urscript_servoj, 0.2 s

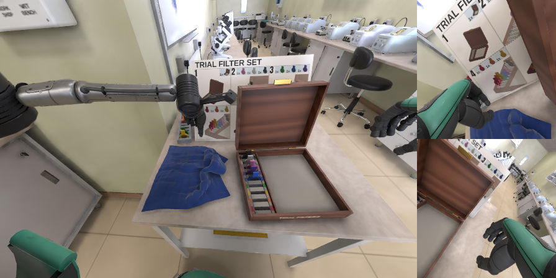R joints 82 79 -53 117 80 -72 23, 519 -294 180, 1 1 -100, 97 25 1, 40, tips 15 19 124, 21 74 125, 4 74 125, -12 75 122, -28 77 109. L joints 122 51 -110 116 61 -78 90, 550 186 100, 1 1 -100, -93 -36 -1, 2, tips 15 -34 124, 16 -59 126, 6 -44 74, -10 -40 66, -21 -39 59. Torso joints 175. Base. Head 17 31. Camera 179 26 424, 70 25 -67, 28 -96 -6
servoj([1.4396, 1.3729, -0.9303, 2.0372, 1.3932, -1.2604, 0.4091]) # right
rq_move(148) # right
set_thumb([0.015, 0.019, 0.124]) # right
set_index([0.021, 0.074, 0.125]) # right
set_middle([0.004, 0.074, 0.125]) # right
set_ring([-0.012, 0.075, 0.122]) # right
set_little([-0.028, 0.077, 0.109]) # right
servoj([2.1270, 0.8982, -1.9267, 2.0236, 1.0612, -1.3669, 1.5721]) # left
rq_move(248) # left
set_thumb([0.015, -0.034, 0.124]) # left
set_index([0.016, -0.059, 0.126]) # left
set_middle([0.006, -0.044, 0.074]) # left
set_ring([-0.010, -0.040, 0.066]) # left
set_little([-0.021, -0.039, 0.059]) # left
set_torso([0.175])
set_base([0.000, 0.000, 0.0000])
set_head([0.2935, 0.5341])

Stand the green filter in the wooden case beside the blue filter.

servoj([1.4395, 1.3722, -0.9306, 2.0368, 1.3924, -1.2612, 0.4090]) # right
set_middle([0.004, 0.075, 0.125]) # right
servoj([2.1096, 0.9918, -1.9231, 1.9244, 1.0682, -1.2852, 1.4007]) # left
rq_move(247) # left
set_index([0.016, -0.059, 0.125]) # left
set_middle([0.006, -0.044, 0.073]) # left
set_base([0.000, 0.000, 0.0001])
set_head([0.2922, 0.5349])
